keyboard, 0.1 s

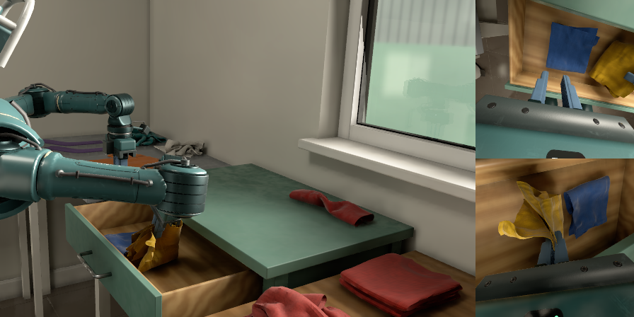R -185 494 1193, -24 90 36, -50 -43 75, 3. L -314 407 1363, 0 100 0, 57 0 -82, 24. Base. Camera 1291, 1 24 97, 100 -4 0

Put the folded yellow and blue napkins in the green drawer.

R> d3 f6 s5 i1 j1 x3
